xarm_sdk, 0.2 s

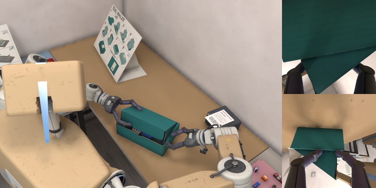R 449 -129 87, -14 78 -61, -98 -18 -1, 36, tips 0 -27 145, 0 25 145. L 427 63 105, 20 -97 -17, 97 18 14, 78, tips 0 49 146, 0 -46 147. Base. Camera -194 -481 1019, 56 46 -68, 65 -76 3
right.set_servo_cartesian([449.2, -129.3, 87.0, -179.3, 52.5, -79.1])
right.set_gripper_position(240)
right.move_thumb(0.0, -26.7, 145.1)
right.move_index(0.0, 25.5, 145.1)
left.set_servo_cartesian([426.8, 63.2, 105.0, 138.9, 77.3, 59.9])
left.set_gripper_position(524)
left.move_thumb(0.0, 48.6, 145.9)
left.move_index(0.0, -45.7, 146.7)
base.move(0.0, 0.0, 0.0)

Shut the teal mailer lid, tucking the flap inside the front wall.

right.set_servo_cartesian([448.4, -128.6, 83.4, -179.9, 52.3, -79.5])
right.set_gripper_position(294)
right.move_thumb(0.0, -30.2, 146.0)
right.move_index(0.0, 29.7, 146.1)
left.set_servo_cartesian([416.7, 61.5, 102.4, 158.5, 79.1, 79.1])
left.set_gripper_position(466)
left.move_thumb(0.0, 47.6, 145.9)
left.move_index(0.0, -46.2, 146.6)
base.move(0.0, -0.2, 0.0)
